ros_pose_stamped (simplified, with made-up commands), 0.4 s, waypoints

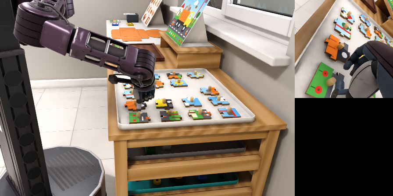R 135 -503 784, 1 1 -100, 73 68 2, 12, tips 15 22 91, 14 57 92, 6 36 62, -8 34 55, -18 32 50. Base. Camera -346 -1038 1161, 63 65 -43, 73 -69 2
pose: {position: {x: 0.1351, y: -0.5027, z: 0.7839}, orientation: {x: 0.397, y: 0.918, z: 0.008, w: 0.000}}
gripper: {position: 0.0118}
thumb: {thumb_x: 0.0147, thumb_y: 0.0221, thumb_z: 0.0908}
index: {index_x: 0.0142, index_y: 0.0569, index_z: 0.0921}
middle: {middle_x: 0.0056, middle_y: 0.0363, middle_z: 0.0621}
ring: {ring_x: -0.0080, ring_y: 0.0335, ring_z: 0.0554}
little: {little_x: -0.0183, little_y: 0.0324, little_z: 0.0495}
base: {forward: 0.0000, left: 0.0000, turn_left: 0.000}

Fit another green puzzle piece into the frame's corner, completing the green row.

pose: {position: {x: 0.1329, y: -0.5056, z: 0.7767}, orientation: {x: 0.400, y: 0.916, z: 0.003, w: -0.001}}
gripper: {position: 0.0117}
thumb: {thumb_x: 0.0147, thumb_y: 0.0214, thumb_z: 0.0907}
index: {index_x: 0.0141, index_y: 0.0568, index_z: 0.0922}
middle: {middle_x: 0.0056, middle_y: 0.0363, middle_z: 0.0622}
ring: {ring_x: -0.0080, ring_y: 0.0336, ring_z: 0.0555}
little: {little_x: -0.0182, little_y: 0.0324, little_z: 0.0496}
